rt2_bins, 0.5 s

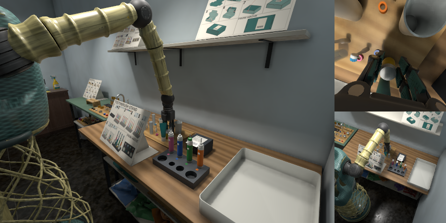R 759 -305 860, 1 1 -100, 7 -100 -1, 38. Base. Camera 7 -945 1335, 72 62 -32, 65 -76 -2

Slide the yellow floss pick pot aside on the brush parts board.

0 129 127 130 127 128 128 194 128 128 128
